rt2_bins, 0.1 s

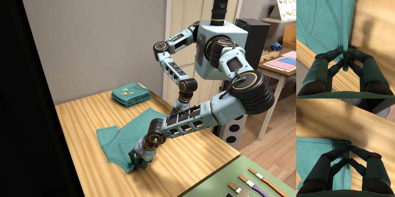R 207 126 30, 13 -9 -99, -83 54 -16, 1, tips 19 0 129, 19 17 130, -19 14 130, -19 -2 130. L 396 418 29, 35 -23 -91, -76 49 -42, 0, tips 18 7 131, 19 -10 131, -19 -7 132, -19 9 132. Base. Camera 323 979 651, 5 -87 -50, -100 -5 0

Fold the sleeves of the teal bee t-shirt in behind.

0 128 128 128 128 128 128 255 128 128 128 128 128 128 128 128 128 128 128 128 128 128 128 128 128 128 255 128 128 128 128 128 128 128 128 128 128 128 128 128 128 128
